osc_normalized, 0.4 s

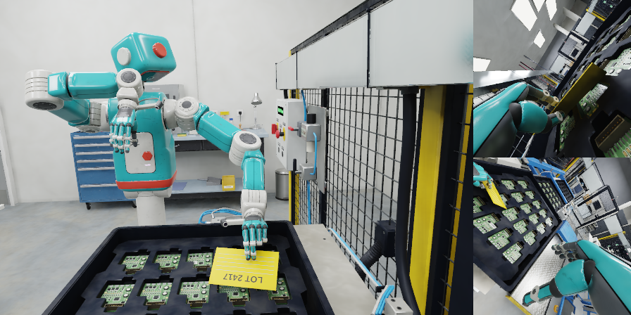R 297 48 269, 0 0 -100, 100 0 0, 63, tips 10 -8 81, 14 69 82, 3 70 83, -8 70 80, -19 69 68. L 462 311 69, 65 -2 -76, -76 8 -65, 1, tips 9 -24 82, 14 -35 83, 3 -36 82, -7 -28 37, -14 -28 34. Camera 1040 283 389, -98 1 -21, 2 100 -3

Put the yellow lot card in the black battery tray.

[0.000, 0.000, 0.000, 0.000, 0.000, 0.000, -1.00, 0.000, 0.000, 0.000, 0.000, 0.000, 0.000, 0.000, 0.000, 0.000, 0.000, 0.000, 0.000, 0.000, 0.000, 0.000, -0.048, 0.009, -0.094, 0.020, 0.195, -0.001, 0.69, 0.001, 0.023, 0.002, 0.000, -0.032, 0.002, 0.000, -0.022, -0.001, 0.000, 0.000, 0.000, 0.000, 0.000, 0.000]
